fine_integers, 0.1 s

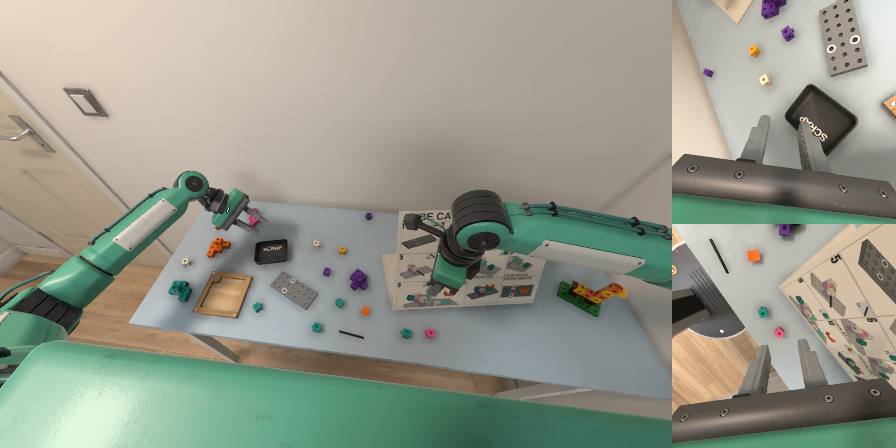R 391 -177 1004, 0 0 -100, 94 -34 0, 32. L 573 293 916, 6 -67 -74, -60 57 -56, 32. Base. Head 6 50. Camera 132 9 1488, 64 7 -77, 11 -99 0
39136,-17713,100438,25689,18082,87,3174,57340,29320,91598,9056,-26264,10427,3239,0,0,0,1099,8729

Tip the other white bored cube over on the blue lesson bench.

39124,-17710,100437,25695,18087,98,3174,59045,24606,89785,12177,-23544,9224,3239,0,-4,-2,1101,8729
